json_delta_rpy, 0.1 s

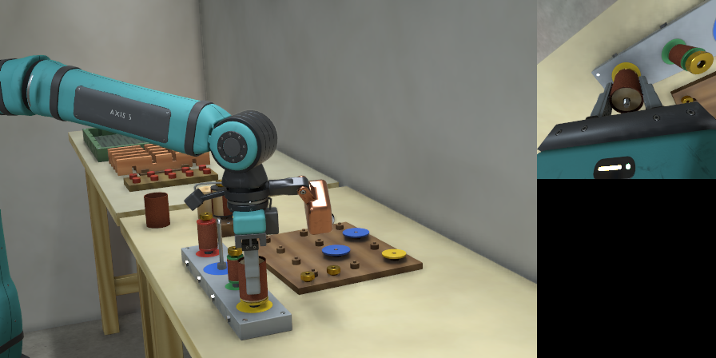R 515 -293 72, 0 0 -100, 14 99 0, 43. Camera 338 -1430 517, 18 95 -24, 98 -19 -5

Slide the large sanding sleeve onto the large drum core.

{"arm": {"grip": 0.37}}
